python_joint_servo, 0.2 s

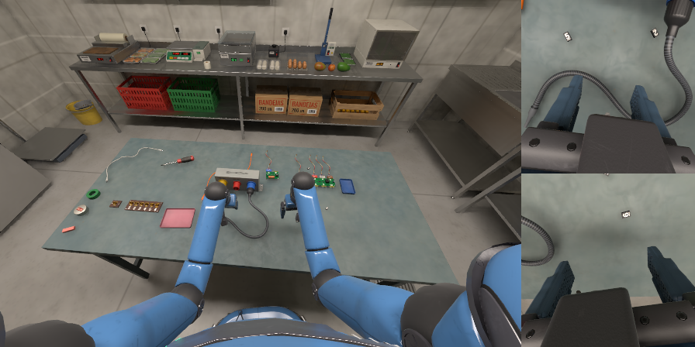R joints -4 12 101 0 -112 4, 496 -183 131, 0 0 -100, 0 -100 0, 94. L joints -14 12 98 -2 -90 7, 561 103 128, 33 -5 -94, -13 -99 1, 62. Torso joints 801. Base. Camera 108 -6 873, 65 -5 -76, -8 -100 0
right.servo_j([-0.078, 0.203, 1.760, -0.001, -1.963, 0.078])
right.gripper.move(0.094)
left.servo_j([-0.247, 0.201, 1.713, -0.035, -1.578, 0.114])
left.gripper.move(0.062)
torso.move(0.801)
base.move(0.000, 0.000, 0.000)

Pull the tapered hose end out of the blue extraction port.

right.servo_j([-0.077, 0.203, 1.760, 0.000, -1.963, 0.077])
left.servo_j([-0.308, 0.287, 1.565, -0.061, -1.450, 0.150])
